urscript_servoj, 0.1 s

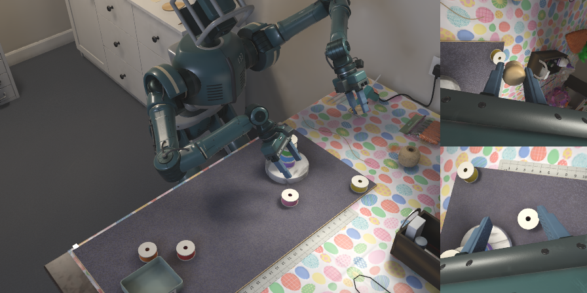R joints 79 34 -67 114 -121 85 51, 510 -60 147, 56 25 -79, 40 -92 -1, 76. L joints 140 47 -125 109 -89 62 148, 534 220 241, 61 -2 -79, 79 -2 61, 32. Torso joints 245. Base. Camera 1290 -956 1306, -58 45 -67, 64 77 -3
servoj([1.3816, 0.5869, -1.1762, 1.9810, -2.1187, 1.4860, 0.8880]) # right
rq_move(79) # right
servoj([2.4396, 0.8211, -2.1845, 1.9039, -1.5618, 1.0739, 2.5782]) # left
rq_move(181) # left
set_torso([0.245])
set_base([0.000, 0.000, 0.0000])

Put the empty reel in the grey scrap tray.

servoj([1.4642, 0.5255, -1.1288, 2.0127, -2.0327, 1.5694, 0.9059]) # right
rq_move(206) # left
